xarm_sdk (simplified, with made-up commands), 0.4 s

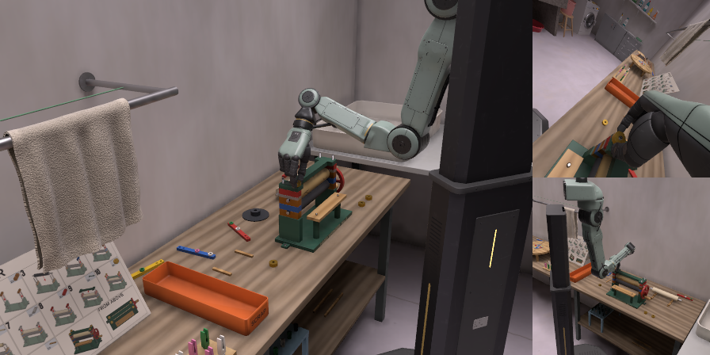R 330 327 236, 0 0 -100, -63 78 0, 11, tips 18 35 148, 21 77 150, 8 54 76, -13 52 67. Base. Camera -1038 856 866, 88 -27 -39, -31 -95 -3
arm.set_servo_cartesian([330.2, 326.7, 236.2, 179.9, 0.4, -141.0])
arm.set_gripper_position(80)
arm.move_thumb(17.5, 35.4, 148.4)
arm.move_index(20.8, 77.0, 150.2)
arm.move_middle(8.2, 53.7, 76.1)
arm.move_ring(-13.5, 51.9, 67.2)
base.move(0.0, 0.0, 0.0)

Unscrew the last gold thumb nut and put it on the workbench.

arm.set_servo_cartesian([330.2, 326.9, 236.0, 180.0, 0.3, -141.0])
arm.set_gripper_position(145)
arm.move_thumb(19.9, 27.9, 148.4)
arm.move_index(19.8, 85.1, 150.0)
arm.move_middle(8.2, 52.7, 79.1)
arm.move_ring(-13.5, 49.9, 71.2)
base.move(0.1, 0.0, 0.0)
